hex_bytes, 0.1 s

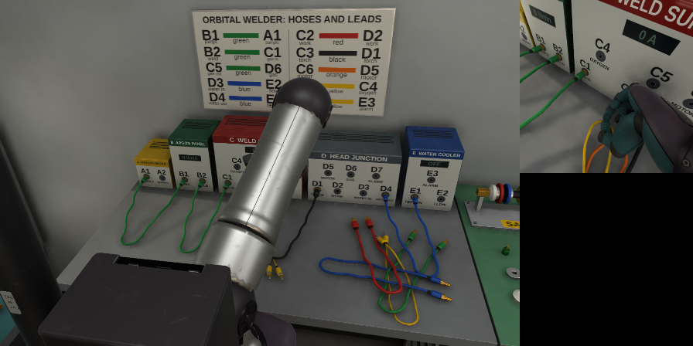R -49 724 1019, -41 91 -1, -3 0 100, 0, tips 18 38 107, 19 51 109, 7 43 70, -10 40 62, -21 39 56. Base. Camera 761, -3 53 85, 100 5 0

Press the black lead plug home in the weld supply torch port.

800800800800800800FF08008008008008008008018017E88017FF7EA800800800800800800
